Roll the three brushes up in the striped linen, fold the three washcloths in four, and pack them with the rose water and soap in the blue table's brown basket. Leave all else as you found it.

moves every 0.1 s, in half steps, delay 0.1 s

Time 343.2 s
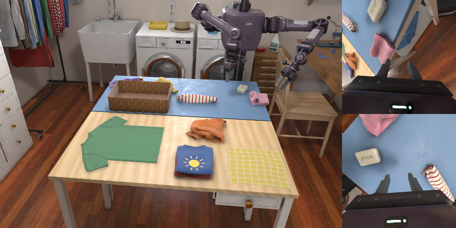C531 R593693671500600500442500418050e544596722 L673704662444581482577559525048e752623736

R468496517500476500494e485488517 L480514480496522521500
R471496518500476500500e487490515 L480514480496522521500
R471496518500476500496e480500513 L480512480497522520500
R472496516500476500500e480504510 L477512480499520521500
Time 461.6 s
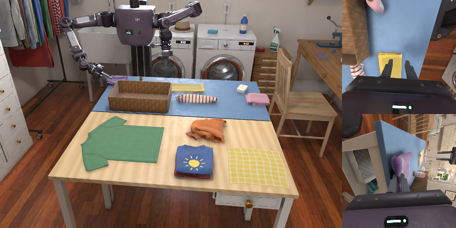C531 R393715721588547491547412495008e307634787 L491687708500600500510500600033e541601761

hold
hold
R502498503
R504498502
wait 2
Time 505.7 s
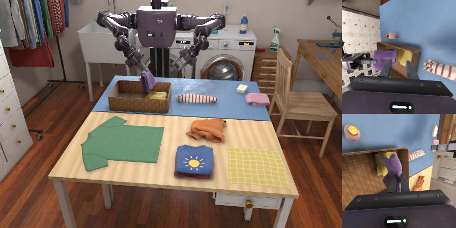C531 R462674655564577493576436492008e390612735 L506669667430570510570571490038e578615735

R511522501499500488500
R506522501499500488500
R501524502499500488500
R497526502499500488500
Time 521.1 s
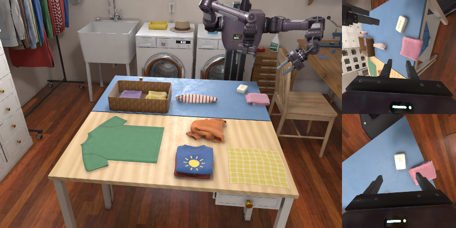C531 R620674688500600500585500448093e558585727 L664669648430570510570571490038e735615717

hold
R500516503500500500497 L501516504501500504500
R501534502500500500496 L505534504502500509503
R503542500 L506544501501500512500
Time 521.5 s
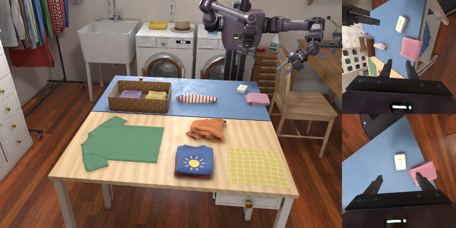C531 R620675688500600500585500448093e558586726 L664671649429569510569572490038e736616717

R503542500 L501542502500500510505
R501544502499502498497 L501544504500500510500
R501544502499502498495 L499546506501500512500
R501546502 L498552504501498512500
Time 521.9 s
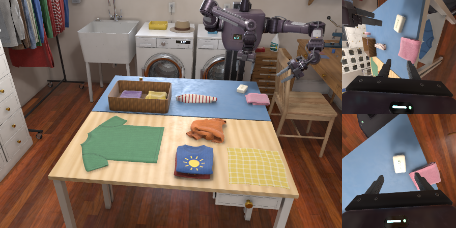C531 R621686687500600500585500447084e559591722 L665682648423562511562578491043e738623717

R501548502 L498554501501498512503
R501548502 L500556503501500512500
R500546500e512522486 L495558504500500510500
R498546501 L491560505500500510500
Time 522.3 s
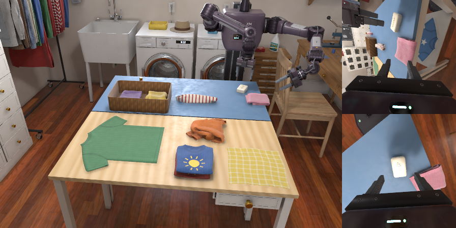C531 R622696687500600500585500447084e560597719 L665693648418556512555583492046e738630717

R498544504500500500497 L488562504500500510503
R498542504 L487560503500500510500
R498538501 L484554505502500509500
R498536501 L481544505
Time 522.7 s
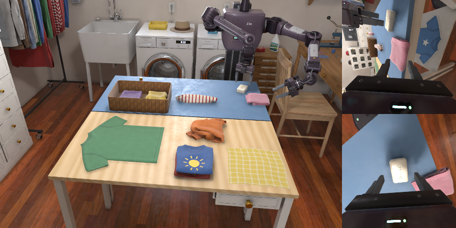C531 R622707687500600500585500447084e562602716 L663708649413548513548587493049e735639715

R498534504 L475534504
R500532503 L468526504498500501500
R498530501 L461524508
R498528501 L455518507500502500500
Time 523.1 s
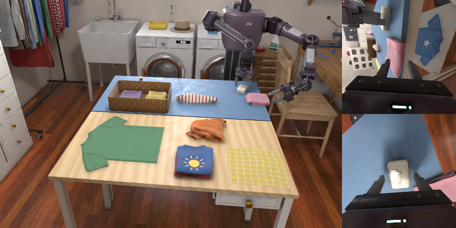C531 R622714687500600500585500447081e563606714 L658715649413547513546588493049e731644713

R498524501 L455512507
R498514504 L471506505
hold
hold
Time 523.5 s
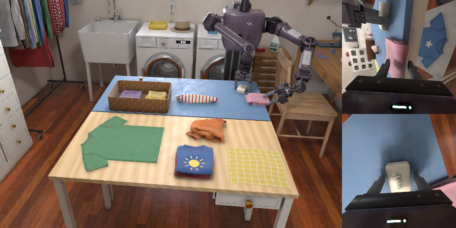C531 R622719687500600500585500447081e564610713 L650719650413547514546588493049e728647712

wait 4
R498498501
hold
hold
R498498501500500500495 L500498503499500498495
hold
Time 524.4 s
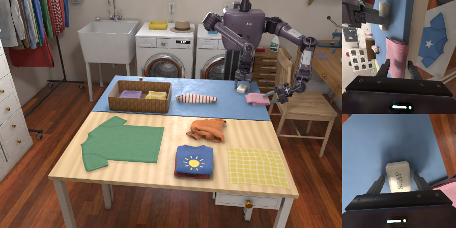C531 R622719687500600500585500447081e564610713 L650719650413547514546588493049e728647712

hold
R498500504
R498500504500500500495
L498498504500500500495
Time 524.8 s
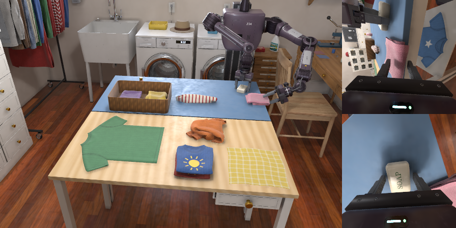C531 R622719687500600500585500447076e564610713 L650719650413547514547588492044e728647712

R498498501499500498495
L498498501500500500495
R498498501500500500495
L498498504500500500495
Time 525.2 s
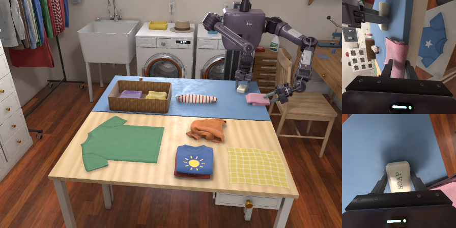C531 R622719687500600500585500447066e563610713 L650719650413547514547588492034e728647712

R500500503500500500495 L500498503
L500498503500500500495
R498498504500500500495
L497498502500500500495
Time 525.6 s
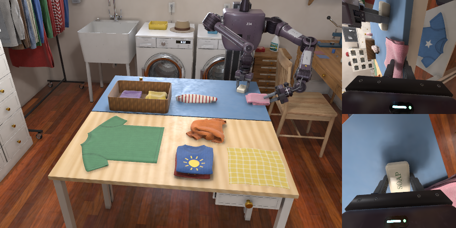C531 R622719687500600500585500447056e564610713 L650719650413547514547588493024e728647712

R498498501500500500495
L500498503500500500495
hold
R498498501500500500505 L500498503499500498495
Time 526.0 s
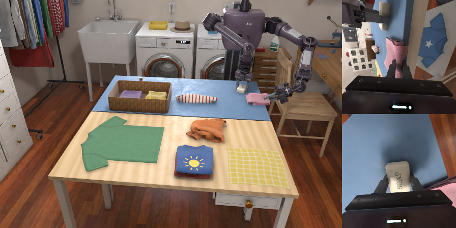C531 R622719687500600500585500447056e564610713 L650719650413547514546588493015e728647712

hold
L500498503500500500497
hold
L497500502500500500497
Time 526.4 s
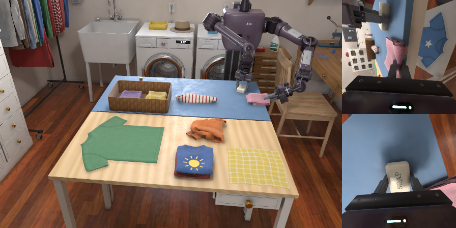C531 R622719687500600500585500447056e564610713 L650718650413547514547588492011e728647712

hold
L498498504500500500497
hold
hold
R500472503499500498500e498480507 L494476502497500487500
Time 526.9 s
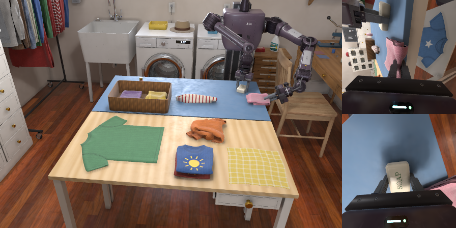C531 R622719687500600500585500447056e564610713 L650718650413547514547588492010e728647712

R500448503 L491454502498500474500
R498446504 L488446504497500470500
R496456505 L485454507494500469500
R497464502500498500500 L481458505494500469500
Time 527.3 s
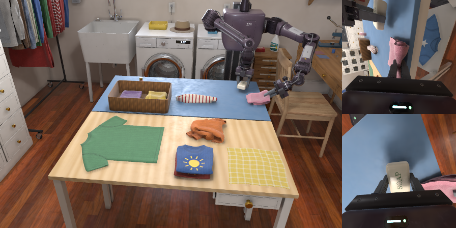C531 R622712687500600500585499447056e562604715 L649712650419558513557582491009e730639711

R497470500 L481462502496500468500
R494472502 L482464503496498468500
R492470503500498500500 L482462503497498470500
R492466503 L484458505498498471500
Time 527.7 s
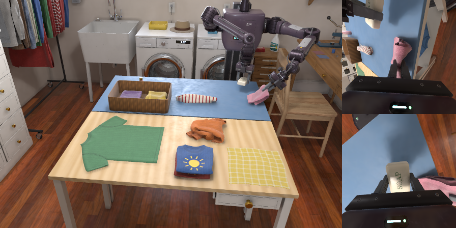C531 R621704687500600500585500448056e561601717 L645703651437577509576564489009e727630709

R492464503500496500500 L485454504498496471500
R486458501500494500500 L488450501500490470500
R479454499500492500500 L490444497501484469500
R473454498500490500500e483472521 L489442496501478469500e442446484
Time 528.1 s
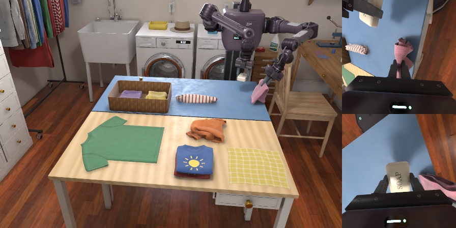C531 R619697687500600500587500450056e558596719 L642693651455589506589546491009e720621705

R469456499500490500500e482472522 L490446497502474473500e441442490
R469462499500490500500 L493452498501472479500e452446497
R470468498500490500500 L498458497502472486500e463454501
R473476498500492500500 L499468496502474493500e475466504
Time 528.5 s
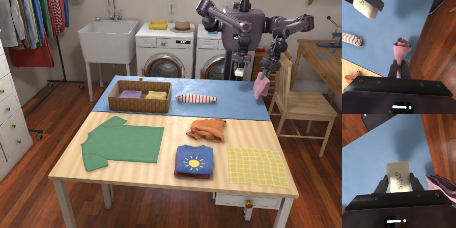C531 R613687686501600500590499457056e553591724 L640682649473596500596527509009e710608704

R476482498500492500500 L500474497503474498500e486474505
R477486500500492500500 L500478497502472499500e495480506
R479486499500494500500 L500480497503470500500e495488504
R476486498500494500500 L502480499504468502500
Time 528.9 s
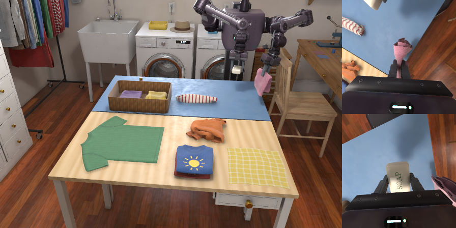C531 R608683686501600500593499463056e549588728 L640676648476597497593524529009e708602706

R476486498500494500500 L502482499504466502500
R477488500500494500500 L500482497506466501500e493494501
R479490499500494500500 L502484496506464501500e490486503
R478490497500494500500 L500484497506464501500e491492502
